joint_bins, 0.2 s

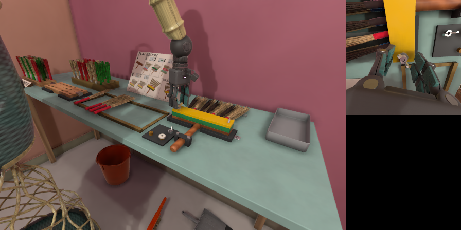R joints 142 -6 -7 114 18 -30 82, 675 -248 84, 0 0 -100, -99 17 0, 50. Torso joints 618. Base. Camera 175 -690 355, 65 62 -45, 70 -72 2

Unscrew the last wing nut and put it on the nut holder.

126 113 117 129 162 123 182 114 128 128 128 128
